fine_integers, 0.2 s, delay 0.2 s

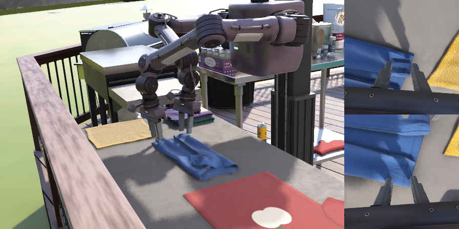R 391 -37 839, 14 0 -99, 34 -94 4, 33. L 512 -35 840, -11 0 -99, 21 -98 -2, 36. Base. Camera 988 1334 1375, -35 -89 -30, -92 39 -7
39056,-3650,83900,30658,5441,2157,3309,51248,-3474,84004,-31095,-3325,1695,3593,0,0,0

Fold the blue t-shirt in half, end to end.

39174,-3478,83894,30660,5451,2162,3309,51329,-3481,83953,-31101,-3339,1692,3593,-3,8,5
